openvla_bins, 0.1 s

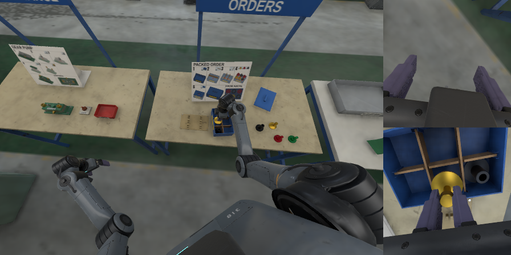R 194 -69 898, 1 37 93, 5 93 -37, 21. L -547 242 753, 0 36 93, 86 -47 18, 94. Base. Camera 925, 0 -36 -93

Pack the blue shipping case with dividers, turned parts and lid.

128 131 137 128 128 128 1 128 128 128 128 128 128 255 128 128 128
